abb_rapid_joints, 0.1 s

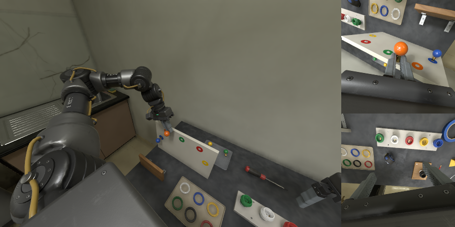R joints 135 25 -126 123 -57 27 -18, 440 -200 329, 0 0 -100, 36 -93 0, 110. L joints 113 69 -106 121 -67 22 152, 440 336 275, 7 -43 -90, -6 90 -44, 11. Torso joints 783. Base. Head 40 36. Camera 117 56 695, 62 52 -59, 64 -77 0
T_ROB_R: MoveAbsJ [135.3,25.4,-125.8,123.2,-56.8,26.8,-18.4], vmax, fine, tool0;
T_ROB_R: g_MoveTo 110.0;
T_ROB_L: MoveAbsJ [112.9,68.8,-106.0,120.5,-66.5,21.6,151.7], vmax, fine, tool0;
T_ROB_L: g_MoveTo 11.0;
Set_torso [783.4];
Set_base [0.0,0.0,0.0];
Set_head [39.8,36.3];

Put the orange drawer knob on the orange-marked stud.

T_ROB_L: MoveAbsJ [111.4,69.8,-106.8,118.9,-66.2,21.0,148.5], vmax, fine, tool0;
T_ROB_L: g_MoveTo 0.0;
